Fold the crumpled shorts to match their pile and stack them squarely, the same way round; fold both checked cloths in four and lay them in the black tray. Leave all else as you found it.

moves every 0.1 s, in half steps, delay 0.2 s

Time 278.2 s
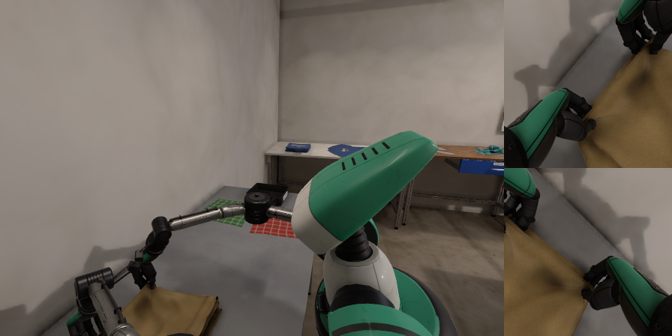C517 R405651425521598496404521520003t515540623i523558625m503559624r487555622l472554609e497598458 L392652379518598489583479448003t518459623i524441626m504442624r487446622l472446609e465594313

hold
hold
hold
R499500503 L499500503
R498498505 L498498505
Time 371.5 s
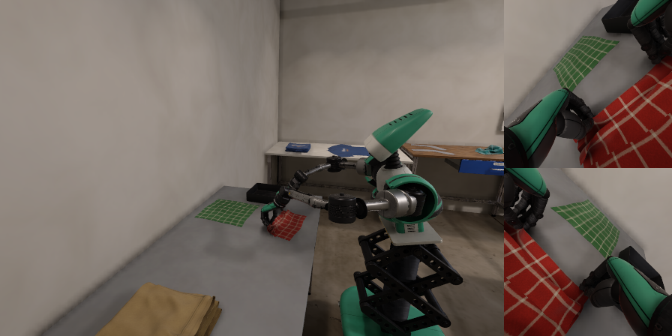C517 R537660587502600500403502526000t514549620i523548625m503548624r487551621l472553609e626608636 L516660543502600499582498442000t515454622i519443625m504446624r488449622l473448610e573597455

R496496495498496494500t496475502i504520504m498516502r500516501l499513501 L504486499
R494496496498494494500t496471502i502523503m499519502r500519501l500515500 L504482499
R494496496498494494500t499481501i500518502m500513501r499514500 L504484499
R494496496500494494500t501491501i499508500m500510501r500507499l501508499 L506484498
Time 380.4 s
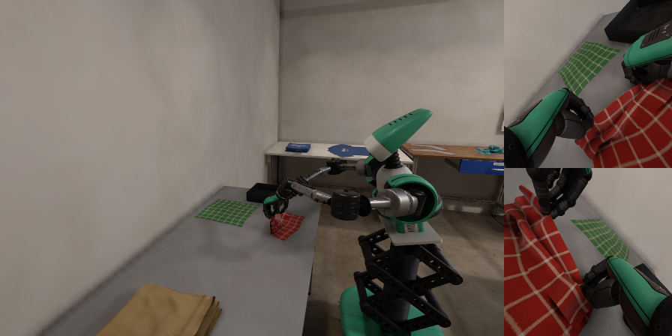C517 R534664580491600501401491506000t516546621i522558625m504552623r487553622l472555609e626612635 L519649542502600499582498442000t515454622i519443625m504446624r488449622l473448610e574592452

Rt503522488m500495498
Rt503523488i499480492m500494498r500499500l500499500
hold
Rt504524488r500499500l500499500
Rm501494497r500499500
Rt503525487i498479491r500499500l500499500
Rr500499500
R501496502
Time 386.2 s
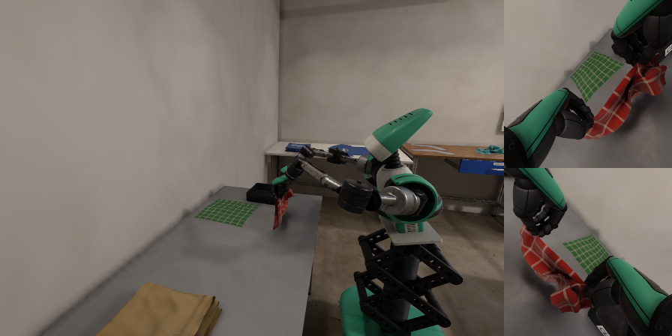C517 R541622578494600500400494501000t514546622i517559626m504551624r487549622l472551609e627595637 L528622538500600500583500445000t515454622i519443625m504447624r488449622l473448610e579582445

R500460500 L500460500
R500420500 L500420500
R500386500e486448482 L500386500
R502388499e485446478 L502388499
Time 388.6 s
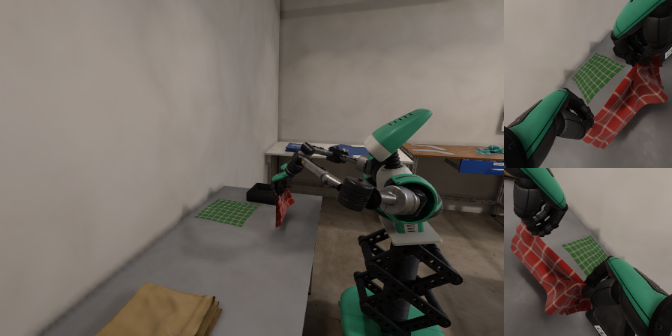C517 R541618578494600500400494501000t514546622i517559626m504551624r487549622l472551609e627593637 L528618538500600500583500445000t515454622i519443625m504447624r488449622l473448610e579580445

hold
hold
hold
hold
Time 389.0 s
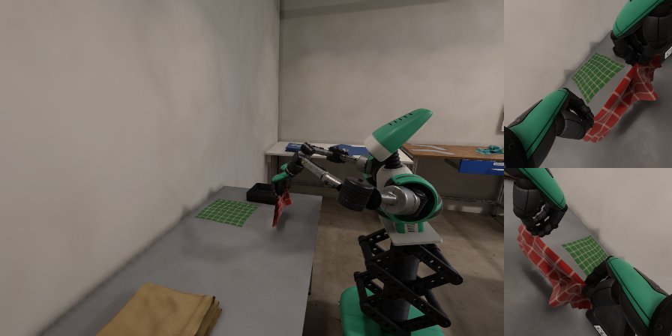C517 R541618578494600500400494501000t514546622i517559626m504551624r487549622l472551609e627593637 L528618538500600500583500445000t515454622i519443625m504447624r488449622l473448610e579580445

hold
hold
hold
hold
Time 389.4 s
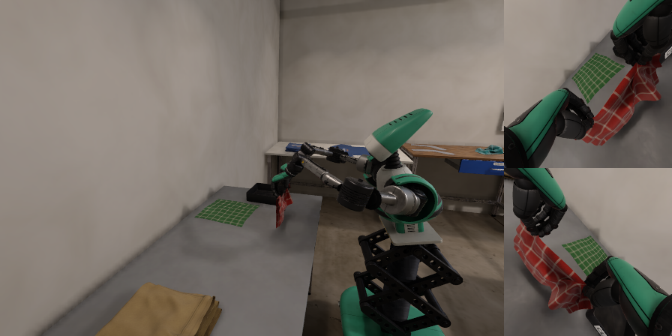C517 R541618578494600500400494501000t514546622i517559626m504551624r487549622l472551609e627593637 L528618538500600500583500445000t515454622i519443625m504447624r488449622l473448610e579580445

hold
hold
hold
hold
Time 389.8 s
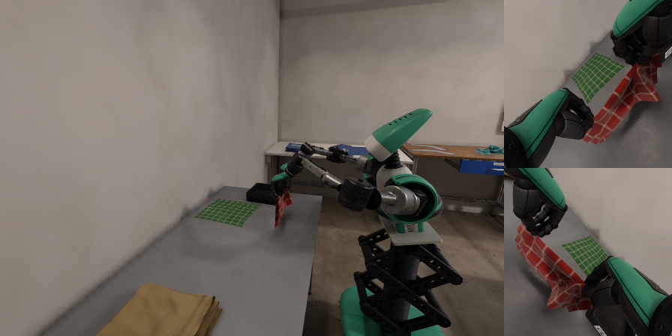C517 R541618578494600500400494501000t514546622i517559626m504551624r487549622l472551609e627593637 L528618538500600500583500445000t515454622i519443625m504447624r488449622l473448610e579580445

hold
hold
hold
hold
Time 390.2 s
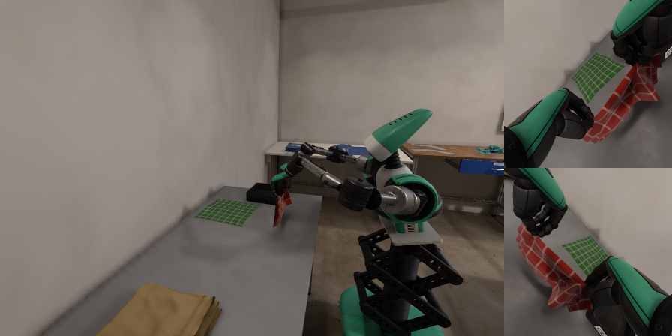C517 R541618578494600500400494501000t514546622i517559626m504551624r487549622l472551609e627593637 L528618538500600500583500445000t515454622i519443625m504447624r488449622l473448610e579580445

hold
hold
hold
hold
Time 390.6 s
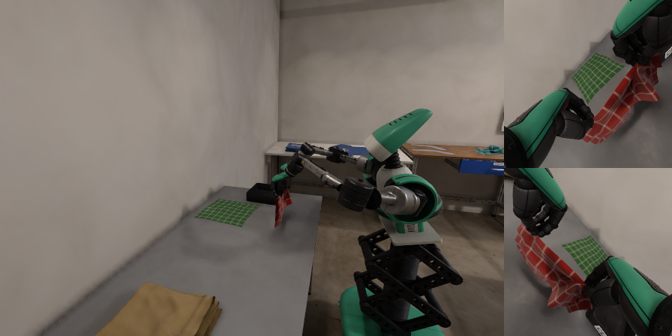C517 R541618578494600500400494501000t514546622i517559626m504551624r487549622l472551609e627593637 L528618538500600500583500445000t515454622i519443625m504447624r488449622l473448610e579580445

hold
hold
hold
hold
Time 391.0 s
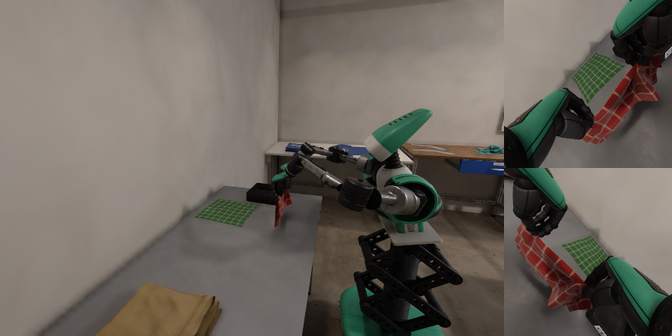C517 R541618578494600500400494501000t514546622i517559626m504551624r487549622l472551609e627593637 L528618538500600500583500445000t515454622i519443625m504447624r488449622l473448610e579580445

hold
hold
hold
hold
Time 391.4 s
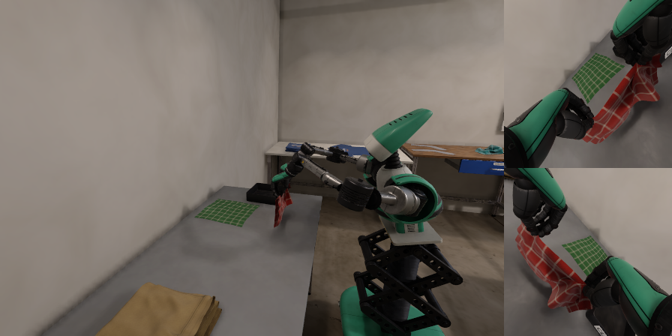C517 R541618578494600500400494501000t514546622i517559626m504551624r487549622l472551609e627593637 L528618538500600500583500445000t515454622i519443625m504447624r488449622l473448610e579580445

hold
hold
R503500501 L502498499
R510500498 L509498496
R519498494499498498500 L519498493
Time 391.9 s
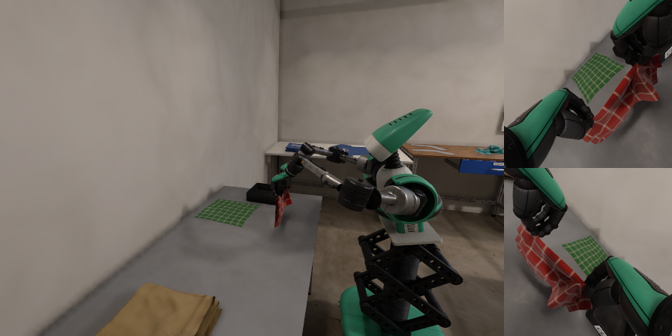C517 R541618578494600500400494501000t514546622i517559626m504551624r487549622l472551609e627593637 L528618538500600500583500445000t515454622i519443625m504447624r488449622l473448610e579580445

R530498490 L532500489500498500500
R539498489 L542500487
R542502487502498499500 L548500485500496500500
R544502487501496497500 L548500485
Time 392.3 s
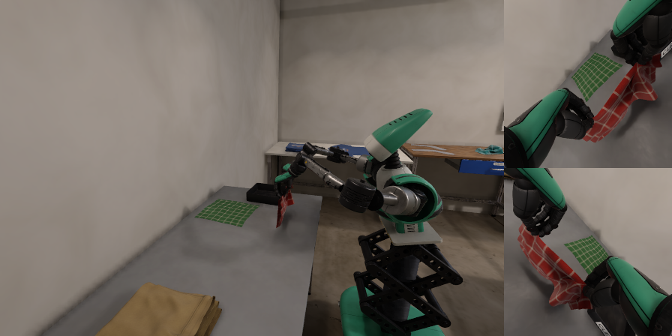C517 R546618577495600500400495500000t514546622i517559626m504551624r487549622l472551609e628594638 L533618537500600500584500446000t515454622i519443625m504447624r488449622l473448610e580580443

R544504487499496498500 L547504483500496500500
R540506488499496498500 L545508484
R530514490499494498500 L536516488499496498500
R520526492501494497500 L522526491499496498500
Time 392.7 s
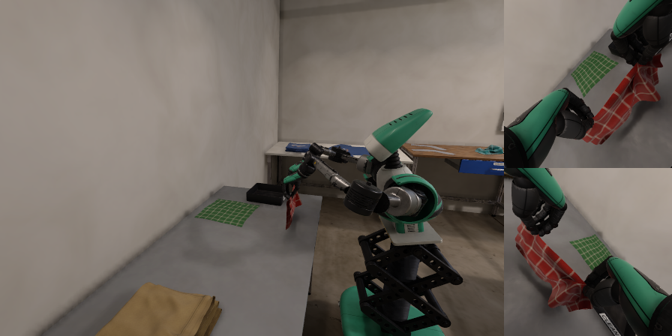C517 R554619574496600500400496498000t514546622i517559626m504551624r487549622l472551609e631594640 L542619533500600500585501448000t515454622i519443625m504447624r488449622l473448610e582580438

R506538498 L506538498e500506496
R491544504 L492544501
R481542506499500496500e497510499 L480544504497500499500
R474540506 L474542506
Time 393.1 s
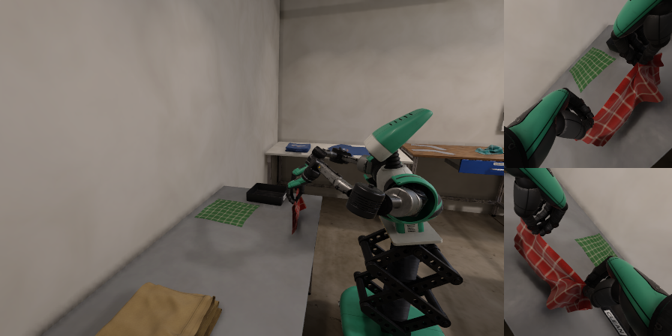C517 R557624573497600500400497495000t514546622i517559626m504551624r487549622l472551609e633596641 L546625532500600500586500449000t515454622i519443625m504447624r488449622l473448610e583582436

R469536508500500496500 L469536508499500496500
R465536510501500493500 L465532510499500496500
R463530509500500494500 L463530510499500496500
R461530509500500494500 L463530510497500497500
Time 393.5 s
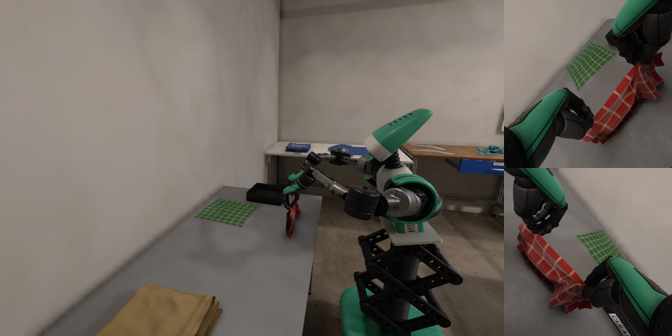C517 R552633575500600500400500495000t514546622i517559626m504551624r487549622l472551609e632599641 L540633533502600499586497449000t515454622i519443625m504447624r488449622l473448610e581584438

R463530510500500494500 L463532510496500495500
R463532510501500493500 L463532510496500495500
R465532510501500493500 L463532510498500494500
R463532509501500491500 L465532510497500493500e488506529
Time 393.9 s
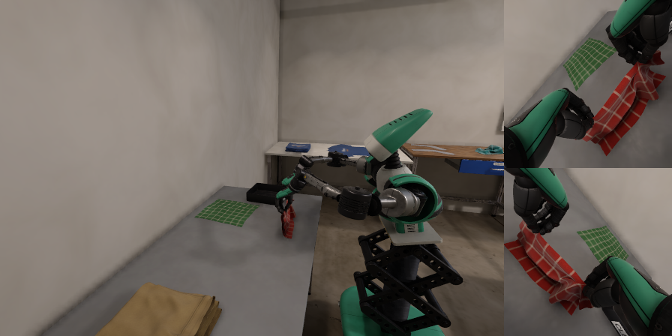C517 R544639577505600500400505495000t514546622i517559626m504551624r487549622l472551609e628601638 L533639536506600496586493449000t515454622i519443625m504447624r488449622l473448610e578587443

R463532510501500491500 L465532510495500493500
R465534510501500491500e476504477 L463530510495498493500
R465532510501500491500 L463530510495500493500
R463530510501500491500 L463532510495500493500
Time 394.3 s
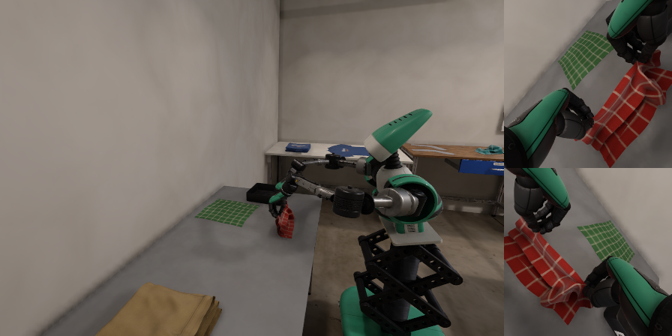C517 R537646579512599501401512495000t514546622i517559626m504551624r487549622l472551609e623603634 L526646537511599493585487450000t515454622i519443625m504447624r488449622l473448610e575589449

R463532509501500491500 L463532510496500495500
R463532510499500492500 L463532510498500494500
R463532510500500494500 L463530510498500494500
R463530510501500493500 L463530510496500495500
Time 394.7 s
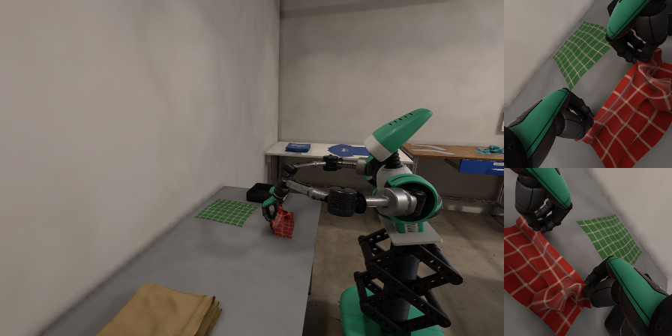C517 R530652580519598501402519495000t514546622i517559626m504551624r487549622l472551609e617604628 L518653540516598490585482450000t515454622i519443625m504446624r488449622l473448610e573592457

R463530509501500493500 L461528511496500495500
R463528510501500493500 L461528511496500495500
R470524510500500496500 L470522510498500494500
R477516507 L477516507497500497500
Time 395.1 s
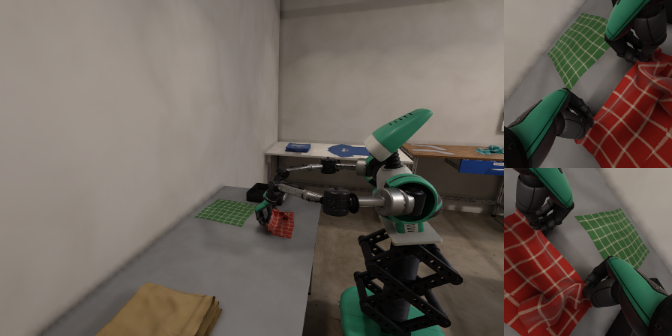C517 R522658582524597501403524495000t514546622i517559626m504551624r487549622l472551609e612607621 L511659542520597488584476451000t515454622i519443625m504446624r488449622l473448610e571596466

R488508503500500500500 L488508503
hold
hold
hold
